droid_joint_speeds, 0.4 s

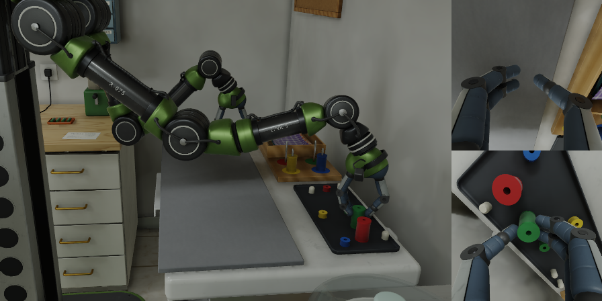R joints 11 46 62 -13 -70 -161, 766 -377 48, -1 0 -100, -86 50 1, 22, tips 0 -19 145, 12 20 146, -12 19 146. L joints -15 14 123 -10 -97 -169, 530 121 80, 0 0 -100, 100 1 0, 19, tips 0 18 145, 12 -17 146, -12 -17 146. Torso joints 548. Base. Camera 342 -1245 513, 12 93 -34, 99 -12 2

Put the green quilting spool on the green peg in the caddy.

[0.00, 0.01, 0.06, 0.00, -0.07, -0.01, 0.95, 0.000, 0.000, 0.000, 0.000, 0.000, 0.000, 0.000, 0.000, 0.000, 0.00, 0.00, 0.00, 0.00, 0.00, 0.00, 0.85, 0.000, 0.000, 0.000, 0.000, 0.000, 0.000, 0.000, 0.000, 0.000, 0.000, 0.000, 0.000, 0.000]
